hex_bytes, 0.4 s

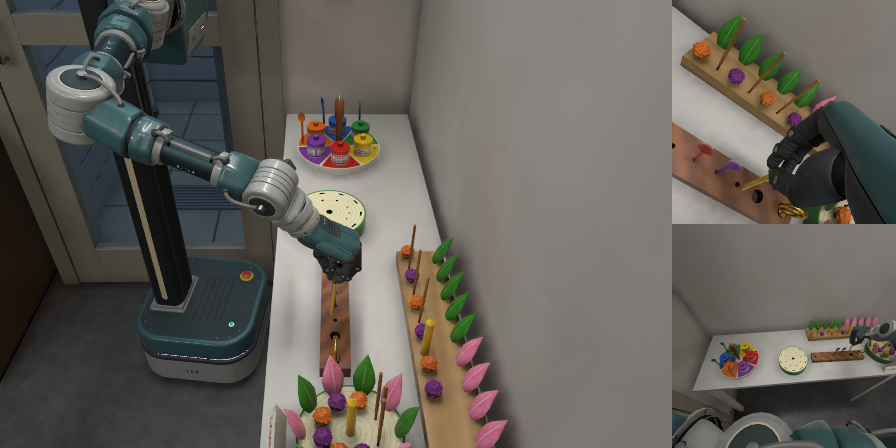R 13 690 689, 0 100 -1, 100 0 3, 0, tips 15 39 124, 23 51 125, 6 52 125, -10 40 58, -21 40 53. Base. Camera 841, 1 64 77, 100 -2 0

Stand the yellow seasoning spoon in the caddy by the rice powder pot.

805803783800800800FFF7F380380480080080080080080080180C7F27FD8067F1800800800
